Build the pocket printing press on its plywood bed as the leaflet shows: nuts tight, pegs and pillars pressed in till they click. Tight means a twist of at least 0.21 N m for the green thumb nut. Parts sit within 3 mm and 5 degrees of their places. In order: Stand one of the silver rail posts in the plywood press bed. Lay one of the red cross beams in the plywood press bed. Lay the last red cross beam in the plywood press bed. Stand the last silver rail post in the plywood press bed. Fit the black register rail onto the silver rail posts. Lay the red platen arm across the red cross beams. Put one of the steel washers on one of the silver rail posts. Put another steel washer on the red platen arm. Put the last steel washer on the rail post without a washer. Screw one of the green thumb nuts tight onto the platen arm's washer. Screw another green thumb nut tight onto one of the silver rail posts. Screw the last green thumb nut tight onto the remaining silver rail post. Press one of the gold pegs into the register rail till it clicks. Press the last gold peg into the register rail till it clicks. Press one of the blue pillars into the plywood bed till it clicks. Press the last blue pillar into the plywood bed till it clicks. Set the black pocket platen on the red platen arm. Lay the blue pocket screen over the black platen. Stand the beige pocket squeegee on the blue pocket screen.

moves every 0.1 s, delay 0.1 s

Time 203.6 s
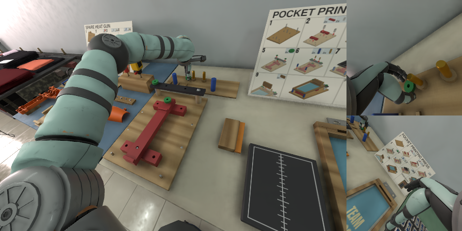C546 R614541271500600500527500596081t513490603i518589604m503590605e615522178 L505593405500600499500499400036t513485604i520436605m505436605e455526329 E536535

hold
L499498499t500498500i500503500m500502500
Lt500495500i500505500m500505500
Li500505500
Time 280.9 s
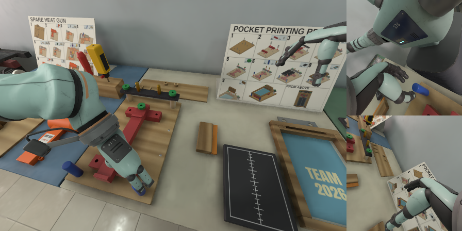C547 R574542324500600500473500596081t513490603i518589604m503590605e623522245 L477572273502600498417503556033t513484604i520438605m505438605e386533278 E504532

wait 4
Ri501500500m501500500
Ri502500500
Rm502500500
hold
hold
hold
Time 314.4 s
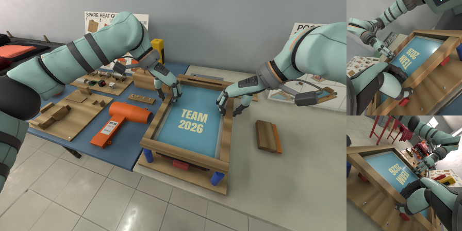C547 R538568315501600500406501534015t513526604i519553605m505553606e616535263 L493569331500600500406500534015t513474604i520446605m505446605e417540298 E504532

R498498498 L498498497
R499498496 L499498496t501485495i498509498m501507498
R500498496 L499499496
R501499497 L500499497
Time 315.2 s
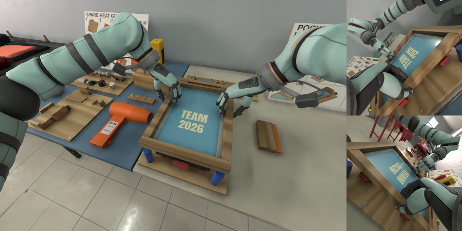C547 R538568314501600500406501534015t513526604i519553605m505553606e616535262 L494569330500600500406500534015t513474604i520446606m506446605e416540297 E504532

R498498499
hold
hold
hold
R499502498502500500500 L499501498501500500500
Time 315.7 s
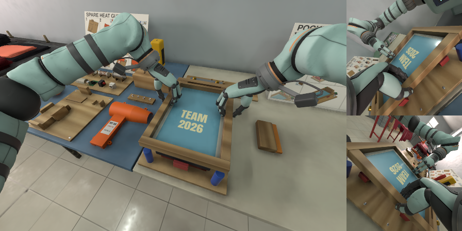C547 R538569315501600500406501534015t513526604i519553605m505553606e616535262 L493569331500600500406500534015t513474604i520446606m506446605e416540297 E504532

R499507498503500499500 L499506498503500499500
R499509498 L499509498
R499510498 L499509498501500500500
R500509499 L499509498
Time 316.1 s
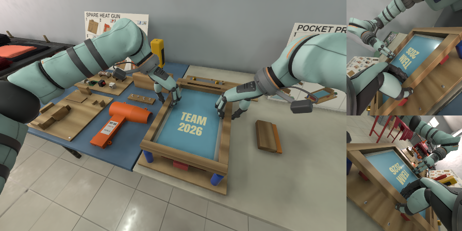C547 R538572314501600502406501534015t513526604i519553605m505553606e616536262 L493572331501600503406500534015t513474604i520446606m506446605e415542297 E504532

R500507499 L500508499
R500505499t503515495i499492498 L500505499
R500503499 L499503498
hold
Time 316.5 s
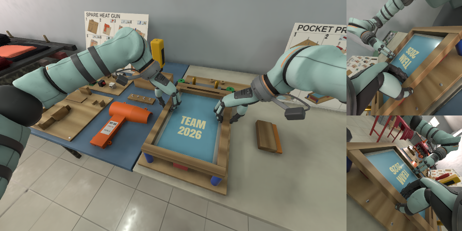C547 R538576314501600502406501534015t513526604i519553605m505553606e617538262 L493576331501600503406500534015t513474604i520446606m506446606e414544297 E504532

L499499499
hold
hold
E491501
E467502
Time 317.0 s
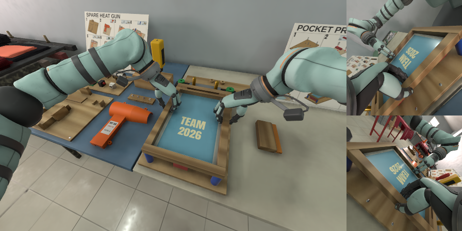C547 R538576315501600502406501534015t513526604i520553605m505553606e617539262 L493577331501600503406500534015t513474604i520446606m506446606e414545297 E504532

E436503
E410504
E402505
E415504
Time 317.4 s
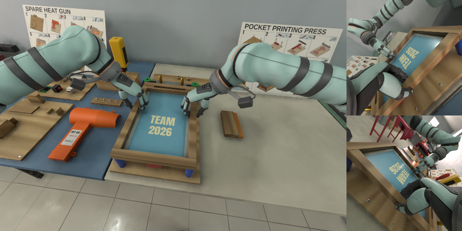C547 R513576322501600503400501508015t513526604i520553605m505553606e603539292 L466576326500600503400500508015t513474604i520446606m506446606e398545273 E488533

E445503
hold
hold
hold
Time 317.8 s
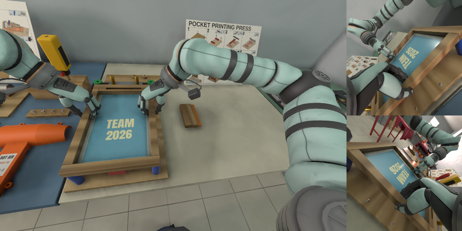C547 R490577323500600503401501485015t513526604i520553605m505553606e584539315 L443577315499600503401500485015t513474604i520446606m506446606e390545248 E474533

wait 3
R500499499t501511497i499494498m500494498 Lt502488497i499507498m499505498
Rt500504499i500498499m500498499 Lt500496499i500502499m500502499
Rt500499500i500501500m500501500 Lt500501500i500499500m500499500
Rt500499500i500501500m500501500 Lt500501500i500499500m500499500
Rt500498500i500502500m500502500 Lt500502500i500498500m500498500
Rt500498500i500502500m500502500 L500499499t500502500i500498500m500498500
R500499498t500494500i500505500m500506500 Lt500505500i500495500m500495500
Rt500495500m500504500
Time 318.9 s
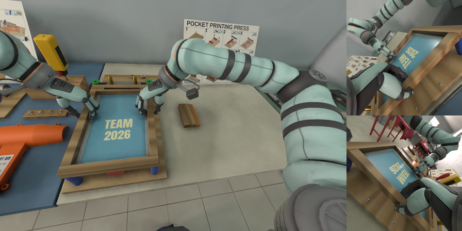C547 R490577323500600503401501484021t513523605i520556605m506556606e584539315 L443577315499600503401500484020t513477604i520443606m506443606e390545247 E474533

Rt500497500
Lt500502500m499499500
R500498499 L500497499
R500494499 L500486499i500501500
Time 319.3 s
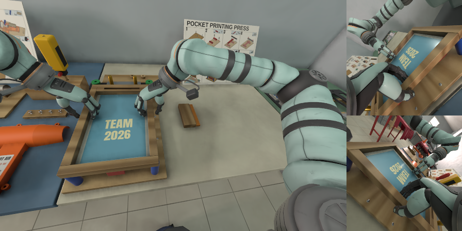C547 R490577323500600503401501484029t513519605i520560605m506560606e584539315 L443577315499600503401500484028t513481604i520439606m506439606e390545247 E474533

R500489499 L500475498500499500500t500503500i500499500m500498500
R501487499 L496472498498494501500i500498500
R501487499t500498500i500502500m500502499 L493473499497489501500
R504488501t500492500i500507500m500508499 L490479499496485502500
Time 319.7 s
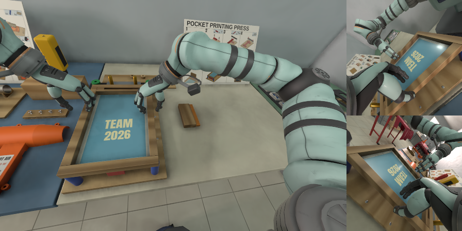C547 R490573323500600503401501484029t513519605i520560605m506560606e584537315 L441567315498600501402499478033t513483604i520438606m505438606e390540247 E474533

R508489504t500487500i500513500m500513500 L488484499495483502500
R510490507t500484500i500516500m500516500 L488487499495482502500e498484494
R511491508t500483500i500516500m500516500 L487488499495482503500
R514493509i500511500 L488487499495482503500
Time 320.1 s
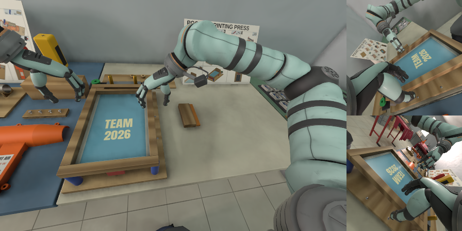C547 R493568325500600503401501484059t513504605i520576606m506575605e586535314 L436561315496600493412493454033t513484604i520437606m505437606e389532244 E474533

R516495510e509498495 L488487499495483502500
R517498511499500500500e508497495 L488487499495483502500
R517499511e509500495 L488487499496482503500
R517501511 L488488499496482503500
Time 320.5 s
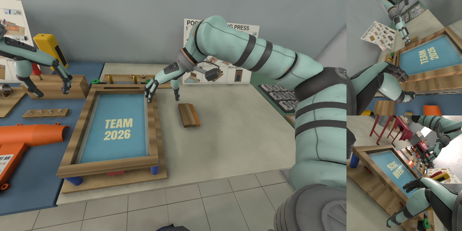C547 R500567330500600502401500484076t513495605i520584606m506583605e590534311 L431556315496599484427486433033t513484604i520437606m505437606e389526241 E474533

R518503512 L487488499495482503500
R517504512 L487487499495483502500
R517504511500499500500 L487487499495483502500
R517505511 L487487499495482503500
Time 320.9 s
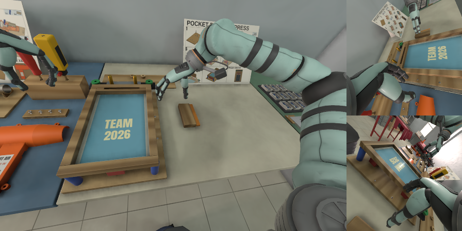C547 R508569336500600501401500484076t513495605i520584606m506583605e595535309 L425551315498597475448478417034t513484604i520437606m505437606e390520239 E474533

R517506511 L487488499495482503500
R516508510 L488488499495483503500
R515509510 L488488499495483503500
R515509510 L487487499496483502500
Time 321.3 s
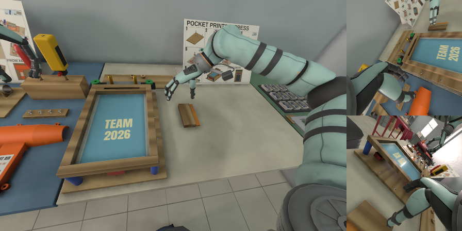C547 R515573341499600501401500483076t513495605i520584606m506583605e598536307 L420546315502595467473469409034t513484604i520437606m505437606e392515239 E474533

R514510510499500499500 L487487498496482502500
R513511508 L487488498495482503500
R512512507 L487488499495483503500
R511512507 L487487498495483503500
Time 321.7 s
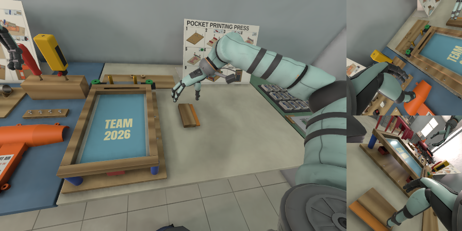C547 R521579346500600500401500483076t513495605i520584606m506583605e600538306 L414541314509592462500462408034t513484604i520437606m505437606e395510239 E474533

R509511506 L487487498495482503500
R506510503 L487488498495482503500
R503509501 L487488498495484503500
R501509500500500500500 L489490498496486502500
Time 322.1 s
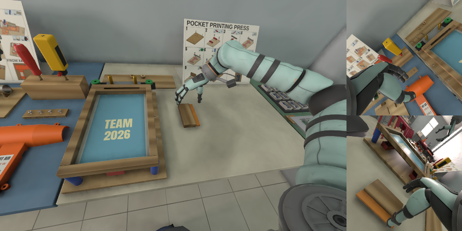C547 R525584348500600500401500483076t513495605i520584606m506583605e601540305 L408536314516589458526455414034t513484604i520437606m505437606e399506241 E474533

R501508500 L493493498498490501500
R501506499 L496497498499495501500
R500503499 L498500498
L499501498
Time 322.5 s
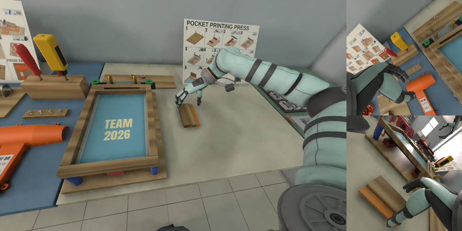C547 R525588348500600500401500483076t513495605i520584606m506583605e601542305 L406534314520588457537453420034t513484604i520437606m505437606e402504242 E474533

R499499499
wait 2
R500498498
hold
R500499498 L500499498
R500503498
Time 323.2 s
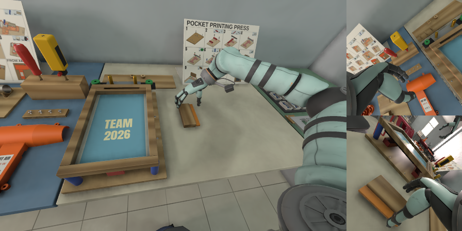C547 R525588349500600500401500483076t513495605i520584606m506583605e601542305 L406534314520588457537453420034t513484604i520437606m505437606e402504242 E474533

R500508498
R500511499
R500513499
R500510499e497504503
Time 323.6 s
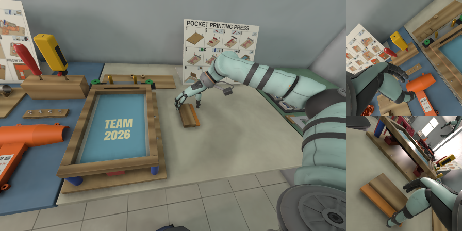C547 R525592348500600500401500483076t513495605i520584606m506583605e601543305 L406534314520588457537453420034t513484604i520437606m505437606e402504242 E474533

R500506498e498502502
R499502498e497501502
hold
hold
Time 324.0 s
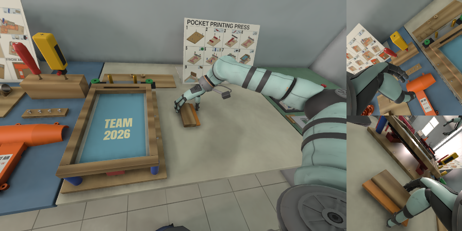C547 R525595348500600500401500483076t513495605i520584606m506583605e601543305 L406534314520588457537453420034t513484604i520437606m505437606e402504242 E474533

Rt500502500i500498500m500497500
Rt500504500i500496500m500495500
Ri500496500m500495500 L500499499
Rt500503500i500496500m500495500
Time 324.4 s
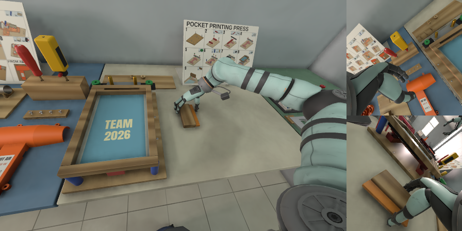C547 R525596349500600500401500483073t513496605i520582606m506582605e601544306 L405535314520588457537453420034t513484604i520437606m505437606e402505242 E474533

Rt500503500i500496500m500495500
Rt500503500i500496500m500495500
Rt500498500i500496500m499500500
Ri500496500m500501500
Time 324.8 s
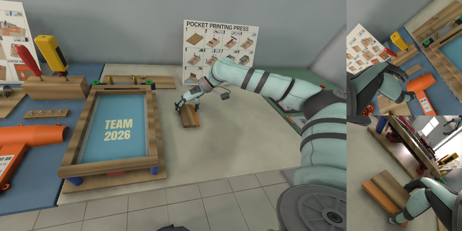C547 R525596349500600500401500483064t513500605i520577606m506576605e601544306 L406535314520588457537453420034t513484604i520437606m505437606e402505242 E474533

Rt500504500i500501500m500498500
Rt500512500i500497500m500494499
Rt500517500i500494500m500491499
Rt501516500i500491500m500491499
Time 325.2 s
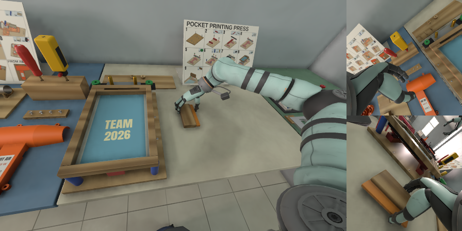C547 R525596349500600500401500483063t513500605i520576606m505575605e601544306 L406535314520588457537453420034t513484604i520437606m505437606e402505242 E474533

Rt501517500i499490500m500490499
R500495499
R500492499i499491500
R500488498
R500485498
R500485499
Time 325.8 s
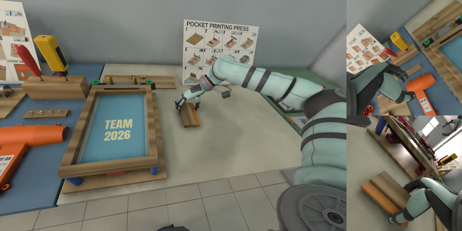C547 R525594348500600500401500483061t513501605i520574605m505574605e601543305 L406535314520588457537453420034t513484604i520437606m505437606e402505242 E474533

R500488499
R499491499
R499493499
hold
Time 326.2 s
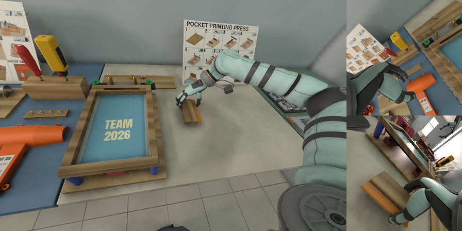C547 R525589349500600500401500483061t513501605i520574605m505574605e601542305 L406535314520588457537453420034t513484604i520437606m505437606e402505242 E474533

hold
R500498498
hold
hold
R497485497500501501500 L502499499
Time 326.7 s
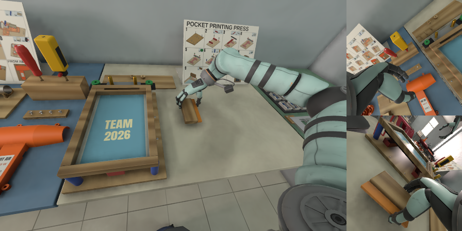C547 R525589349500600500401500483061t513501605i520574605m505574605e601542305 L406535314520588457537453420034t513484604i520437606m505437606e402505242 E474533

R494471496501502502500 L505500500
R486462493503506505500 L507499500
R478457490504509509500 L507499500
R473455487504510511500 L506499501
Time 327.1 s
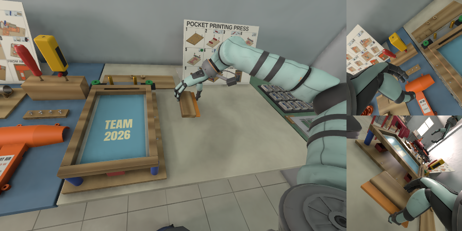C547 R520576347494600503401495489061t513501605i520574605m505574605e602538304 L408535315520588457537453420034t513484604i520437606m505437606e403504243 E474533

R471459487505511511500 L506500501
R470470487505513511500 L506500501
R468480486505513512500 L507500501
R468488486505513513500 L508500501
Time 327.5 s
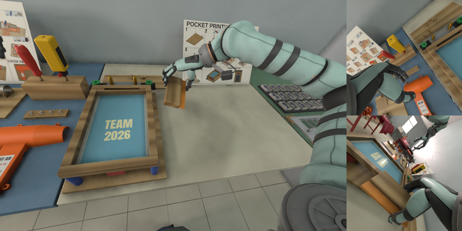C547 R509563343482598512402481504061t513501605i520574605m505574605e602534303 L410536316520588457537453420034t513484604i520437606m505437606e404504244 E474533

R468492486506513513500 L509500502
R468494485506512513500 L510499502
R467495484506512513500 L511499502
R467496484506512512500 L512500503
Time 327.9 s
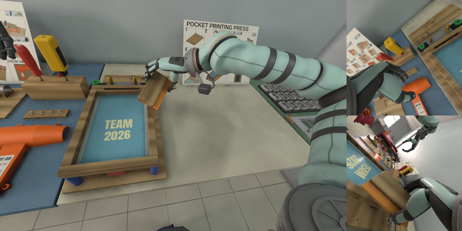C547 R493559337466590526411460522061t513501605i520574606m505574605e600534304 L415536318520588457537453420034t513484604i520437606m505437606e406504246 E474533

R467495485506512512500 L511501503
R467495486506513513500t499517500i500492500e468522523 L511500503
R467495486506513513500 L511500502
R466494485506513513500 L510500502
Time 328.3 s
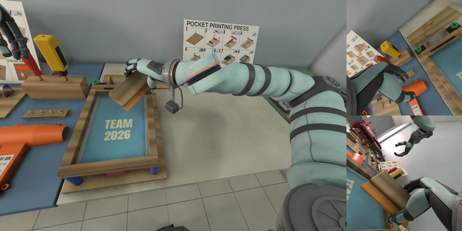C547 R478556332457581541425443534061t512501605i520574606m506574605e590540312 L420536320520588457537453420034t513484604i520437606m505437606e408504248 E474533

R466494485506513513500 L509499502
R467495485506513513500 L508500501
R467496486506514513500t502517500 L507500500
R466496486506514512500 L506499500
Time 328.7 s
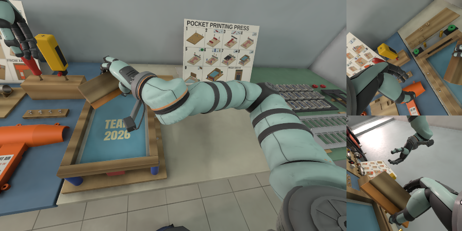C547 R465554327452569554442429540061t511501605i520574606m506574605e569553321 L424537321520588457537453420034t513484604i520437606m505437606e411504249 E474533

R466496485506513512500e437529496 L506499501
R466496485506513512500e440525490 L507499501
R468495485506513512500e444522484 L507500501
R474496487505511510500e455516484 L507499500e503506507
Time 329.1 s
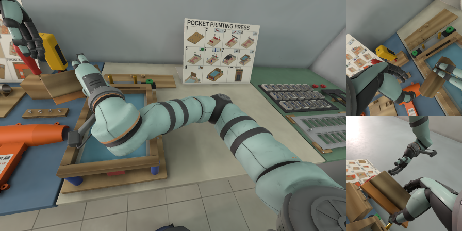C547 R449552321453554570468416544061t512501605i520574606m506574605e542565319 L427537322520588457537453420034t513484604i520437606m505437606e413504250 E474533

R481498490504508507500 L507499500e503507507
R490499495503504504500 L505500500e501508506
L503500499
R501500499
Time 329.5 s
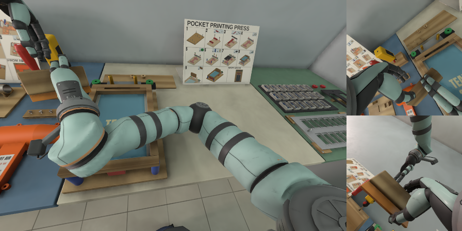C547 R442551319456546577480411542061t512501605i520574606m506574605e527570314 L429537323520588457537453420034t513484604i520437606m505437606e413506252 E474533

hold
hold
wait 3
R502498499 L502499498
Rt502518500i499492500
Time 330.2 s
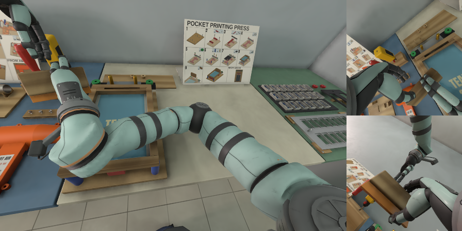C547 R442552319456546577480411542061t512501605i520574606m506574605e527570314 L429538323520588457537453420034t513484604i520437606m505437606e413506252 E474533

R502499499
hold
R501498499
L501499498
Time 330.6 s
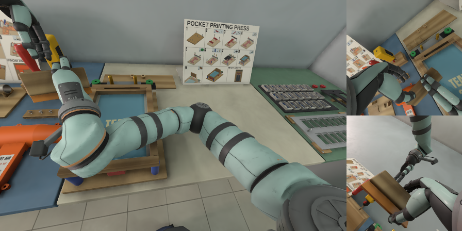C547 R442552319456546577480411542061t513501605i520574606m506574605e527571314 L429538323520588457537453420034t513484604i520437606m505437606e413506252 E474533

L502504495500498501500
L503510491500497501500
L503513490500497501500
L504513490500498501500
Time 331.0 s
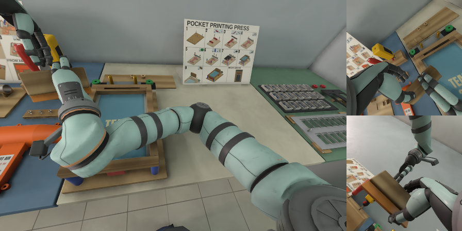C547 R442552319456546577480411542061t513501605i520574606m506574605e527571314 L430541321520588458540453421034t513484604i520437606m505437606e410506250 E474533

L504513491
L504511492500499500500
L503506495
hold
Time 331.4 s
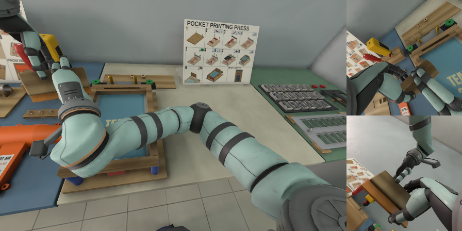C547 R442552319456546577480411542061t513500605i520574606m506574605e528571314 L431547318520589458541454422034t513484604i520437606m505437606e406507248 E474533

L501499499
Lt500497500i500504499m500504499
Lt500495500i500506499m500506499
Lt500495500
Lt500495500i500504500m500505500
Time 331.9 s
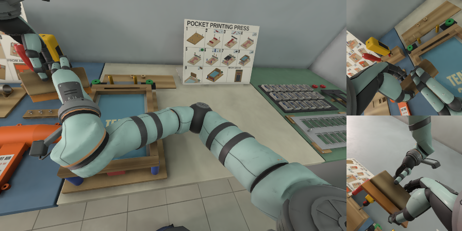C547 R442552319456546577480411542061t513501605i520574606m506574605e527571314 L432547318520589458541454422026t513481604i520442605m505442605e406507248 E474533

Lt500496500i500503500m500504500
Lt500496500i500503500m500504500
Lt500501500i500504500m500499500
Lt500499500i500499500m500501500
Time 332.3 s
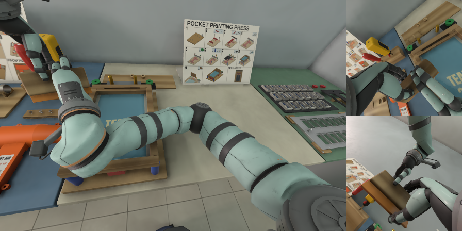C547 R442552319456546577480411542061t513500605i520574606m506574605e527571314 L432547318520589458541454422019t513478605i520445605m505445605e406507248 E474533

Lt500494499i500501500m500503499
Lt501488497i499503499m500506498
Lt501486496i499506499m500507498
Li499506498
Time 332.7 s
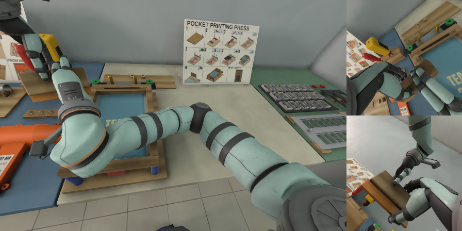C547 R442552319456546577480411542061t513500605i520574606m506574605e527571314 L432547318520589458541454422018t513476605i520445605m506445605e406507248 E474533

Lt501487496i499507498m499508497
Li499506498
hold
Rt500513500i500494500m500493499
Rt500504500i500498500m500498500
Rt500499500i500501500m500501500
Rt500499500i500502500
